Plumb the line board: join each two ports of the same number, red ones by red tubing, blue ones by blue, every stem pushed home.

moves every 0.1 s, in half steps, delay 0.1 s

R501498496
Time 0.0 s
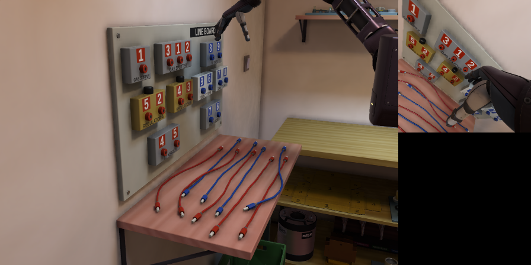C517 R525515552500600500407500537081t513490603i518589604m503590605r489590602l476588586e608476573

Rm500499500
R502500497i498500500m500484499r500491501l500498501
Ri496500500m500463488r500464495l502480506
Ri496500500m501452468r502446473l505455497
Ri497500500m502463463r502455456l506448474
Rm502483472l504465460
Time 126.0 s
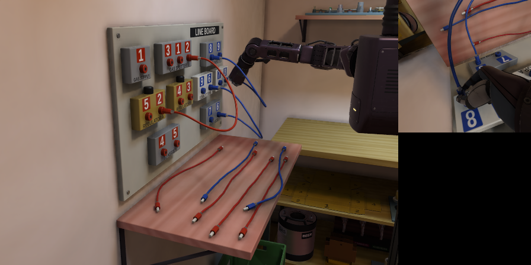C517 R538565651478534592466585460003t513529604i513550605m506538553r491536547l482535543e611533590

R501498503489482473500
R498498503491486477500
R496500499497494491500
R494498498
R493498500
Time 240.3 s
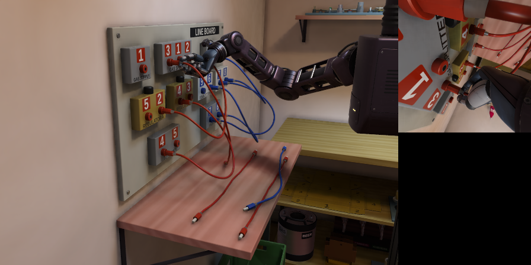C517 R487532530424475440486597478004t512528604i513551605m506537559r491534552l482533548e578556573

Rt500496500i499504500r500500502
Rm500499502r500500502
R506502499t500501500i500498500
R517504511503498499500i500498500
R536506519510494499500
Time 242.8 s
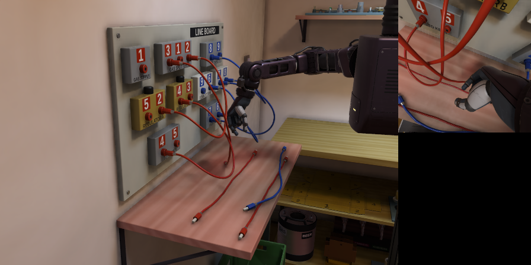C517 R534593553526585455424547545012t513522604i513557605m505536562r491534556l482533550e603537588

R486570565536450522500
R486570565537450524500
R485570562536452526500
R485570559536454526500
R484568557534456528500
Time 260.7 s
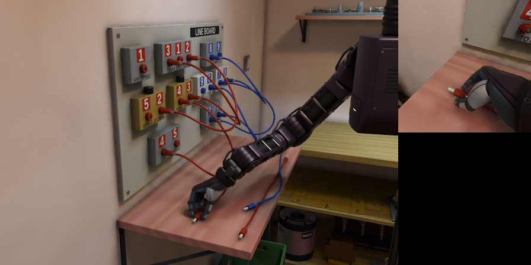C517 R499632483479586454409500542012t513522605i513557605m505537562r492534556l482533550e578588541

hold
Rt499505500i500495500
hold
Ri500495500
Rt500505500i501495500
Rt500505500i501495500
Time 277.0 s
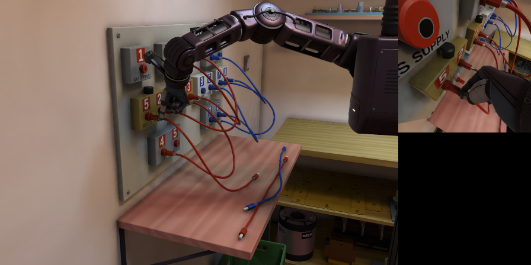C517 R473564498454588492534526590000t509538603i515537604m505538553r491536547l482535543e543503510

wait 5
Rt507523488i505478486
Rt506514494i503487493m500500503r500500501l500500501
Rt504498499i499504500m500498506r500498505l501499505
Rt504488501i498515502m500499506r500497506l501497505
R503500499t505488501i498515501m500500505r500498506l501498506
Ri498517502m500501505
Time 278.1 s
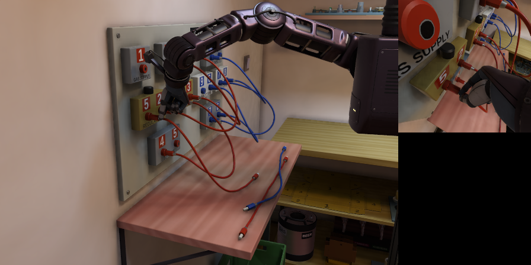C517 R473564498454588492534526590000t509531604i515541603m505536558r492534552l482533547e543503510

Rt502496501i498517503m500499503
Ri497518503m500500502r500500502
Ri497519503
Ri497520504r500500501
Ri497520504
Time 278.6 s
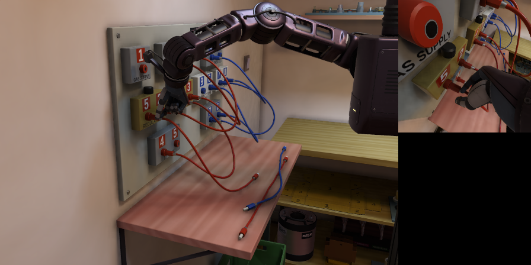C517 R473564497454588492534526590004t513525605i514547602m505537562r492534556l482532550e543503510

Ri496521504
Ri496522504
R504502508i496523503
R506500509i496524503
R507498512i496524502
R506496513i496525502
R507494514i496526502
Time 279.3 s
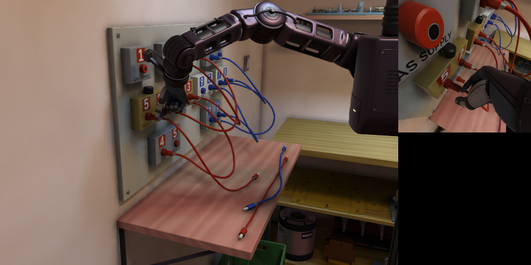C517 R473563496454588491534527590006t513525605i513549604m505537562r492534556l482532550e543503510

R508492517i496526502
Ri496526501
Ri497525501
Ri501490500
Ri503480500
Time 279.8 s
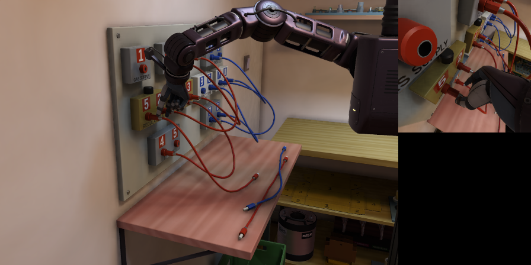C517 R474562500454588492535526590019t513525605i510575606m505537562r492534556l482532550e544502511

R500500493i503480499
hold
R501498496i500496499
R501500496e501500488
R502500494
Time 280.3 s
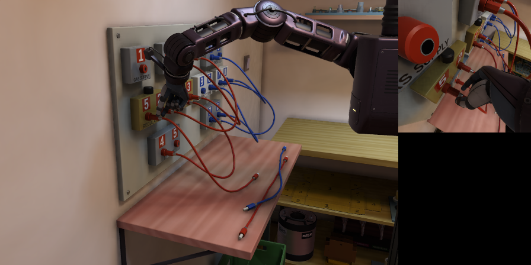C517 R473562499454588492535526590008t513525605i513555606m505537562r492534556l482532550e543502511

Ri500499500
hold
hold
R503496499
R503486499e498488499
R501470498e498472499
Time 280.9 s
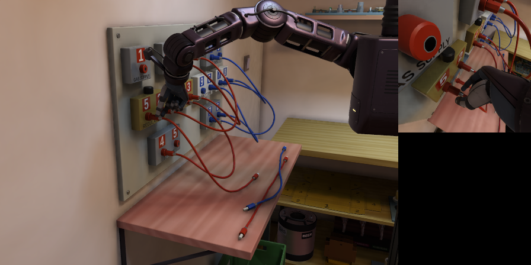C517 R473562498454588492535526590008t513525605i513554606m505537562r492534556l482532550e544502509

R501454498e498458499
R504448498e500454500
R504450498e501456498
R501460498e498462499
R501476498e497472498
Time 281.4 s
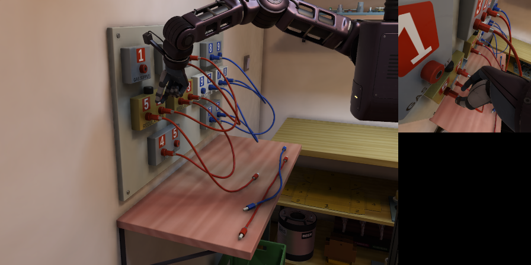C517 R473551498454589492535526590008t513525605i513554606m505537562r492534556l482532550e544492509

Re497486501
hold
hold
R507500497501500498500
R529510493500496493500t500497500i500503500
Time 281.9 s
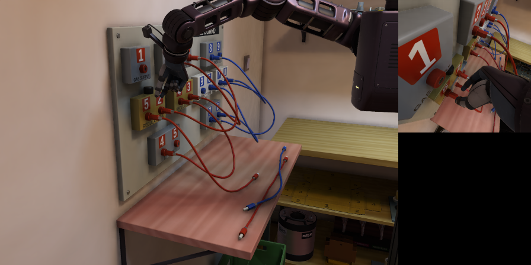C517 R473549498454588492535526590008t513525605i513554606m505537562r492534556l482532550e544488509

R555526486499492487500
R579538483498486482500e507480536
R593546483499484476500e505490539
R598550483499482473500e502500537
R599556481499478473500e500508533
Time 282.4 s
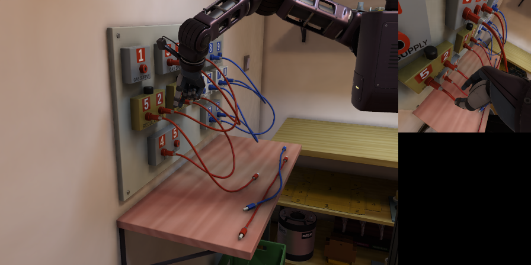C517 R488556495466593488530523593012t513522605i513556606m505537562r492534556l482532550e545484516

R599558484499476473500e500508526
R599560489499474473500e499506516
R597562495498472470500
R597566499498470470500
R592568506499468473500
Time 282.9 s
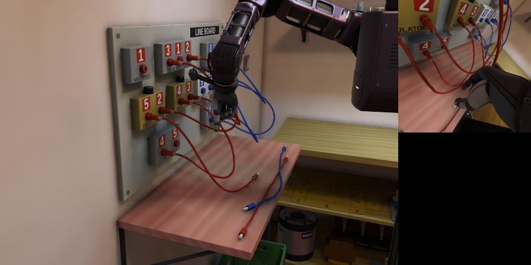C517 R514572492493598483513518597012t513522605i513556606m505537562r492534556l482532550e545486522

R588572515499468476500
R580576527499466476500
R570574532500464478500
R545546523500476486500
R519516508
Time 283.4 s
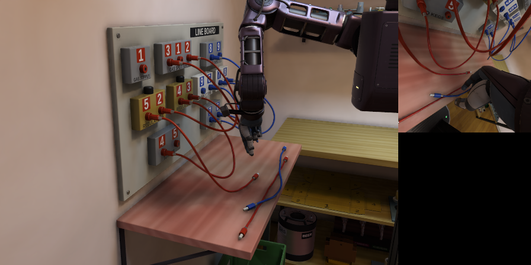C517 R536591497520597484488519597012t513522605i513556606m505537562r492534556l482532550e542496526

hold
hold
hold
hold
R500500500
R501500503
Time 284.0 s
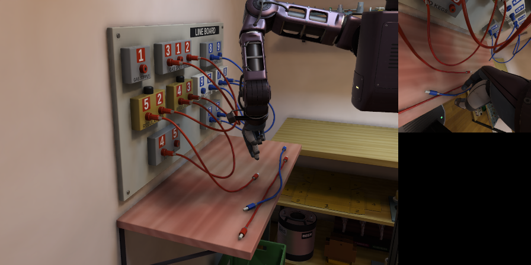C517 R539593499523596485484519597012t513522605i513556606m505537562r492534556l482532550e542498527

hold
R500498500
hold
hold
Re500508507
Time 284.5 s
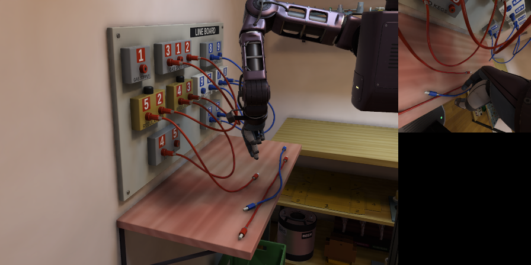C517 R538593499523596485484519597012t513522605i513556606m505537562r492534556l482532550e542498528

Re501524524
Re502540537
Re503542535
hold
hold
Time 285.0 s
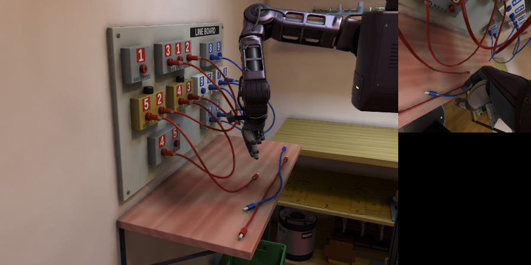C517 R538593499523596485485519597012t513522605i513556606m505537562r492534556l482532550e543504534

hold
R519506510491494489500e507492519
R538516530479488477500e517494547
R556526554473480468500e528508576
R561532564472476467500
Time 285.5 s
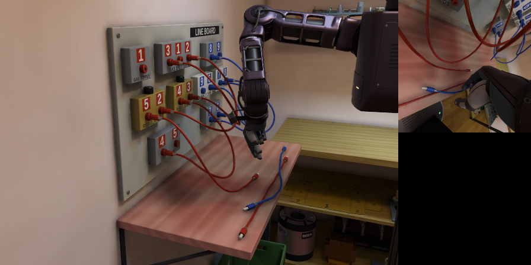C517 R542594502531593479482527595012t513522605i513556606m505537562r492534556l482532550e544504539

R542522545478482478500
R519508515
hold
hold
hold
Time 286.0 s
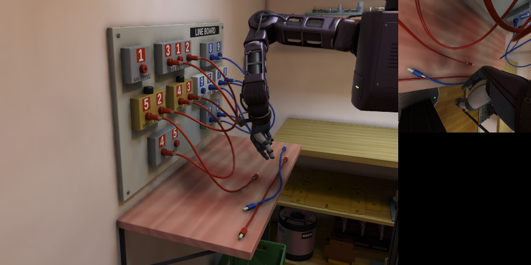C517 R551598511547583471477543587012t513522605i513556606m505537562r492534556l482532550e550507551

R500500500
Re502510504
Re509530518
Re517548533
hold
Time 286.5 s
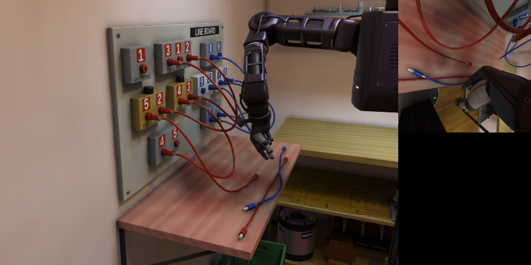C517 R551598510547583471477543587012t513522605i513556606m505537562r492534556l482532550e551510553

Re514534519
hold
hold
hold
hold
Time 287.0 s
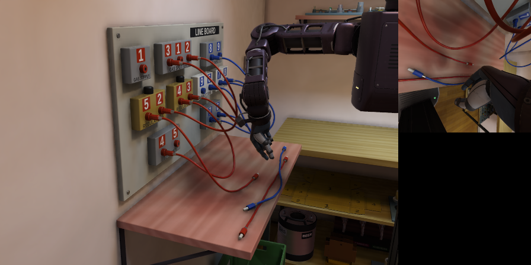C517 R551598510547583471477543587012t513522605i513556606m505537562r492534556l482532550e553517557

R501500496
R501504491496496499500
R503508481488490499500e505522503
R504514469482484502500e511538509
R504518457476480503500e516552513
R503520452470476506500e522560514
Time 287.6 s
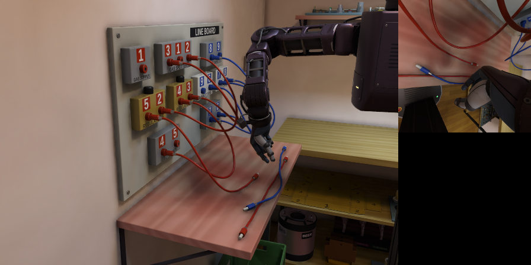C517 R551600507549581468471549582012t513522605i513556606m505537562r492534556l482532550e554520558

R501520448465474510500e531570518
R501520448464472515500e539576521
R496520452463472519500e549582520
R492518461465472524500e561582521
R486516474468474529500e572582521
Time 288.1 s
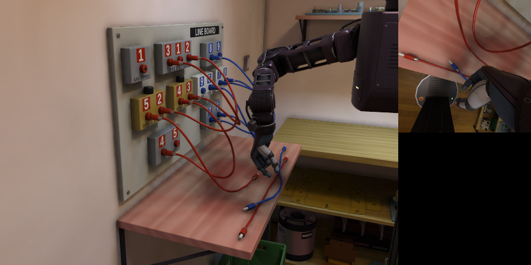C517 R551605494551575457449566555012t513522605i513556606m505537562r492534556l482532550e562539562

R482518491473478533500e582580521
R481520511483480537500e589572521
R482522531492482541500e598564519
R485522552501486542500e603554518
R487524573512488539500e608542519
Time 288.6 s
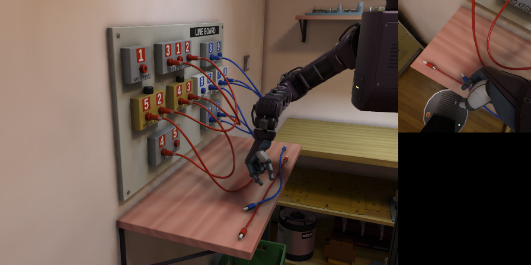C517 R546610494538579452422555529012t513522605i513556606m505537562r492534556l482532550e583558567

R495526590523488537500e605530515
R504524603531488533500e604518514
R511520610539488528500e597508514
R516514614544486524500e588498513
R520508607546486518500e579492511
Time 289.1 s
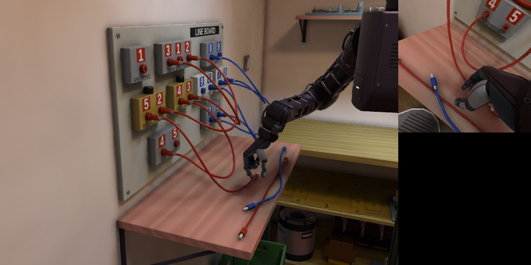C517 R544616519516595473406523527012t513522605i513556606m505537562r492534556l482532550e609564571

R524502602544486513500e571486509
R522496589542488509500e558484507
R520492578539488507500e548484508
R517492562531490504500e537486505
R514492548525492502500e528488504
